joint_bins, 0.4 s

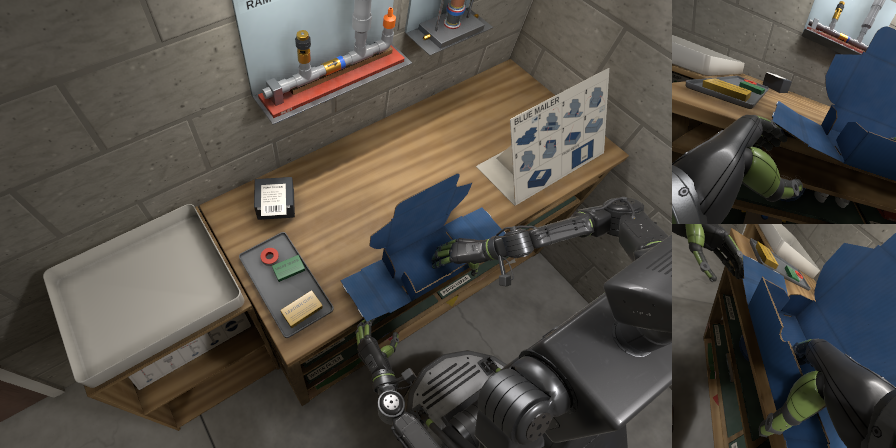R joints 46 43 -79 120 28 -54 37, 385 -52 792, 7 4 -100, 70 71 8, 96, tips 15 -12 123, 21 105 124, 4 107 125, -12 107 122, -28 105 102. L joints -33 18 9 108 108 -24 -31, 353 226 771, 47 -76 -45, -88 -41 -24, 61, tips 15 -8 124, 20 -85 126, 4 -85 125, -13 -85 122, -27 -88 109. Torso joints 408. Base. Camera 98 551 1990, 43 -28 -86, -53 -85 0

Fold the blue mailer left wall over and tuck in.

128 128 128 128 128 128 128 254 128 128 128 128 128 128 128 128 128 128 128 128 128 128 128 129 161 122 151 105 137 132 165 128 128 128 129 128 128 128 128 128 128 128 128 128 128 128 128 128 128 128
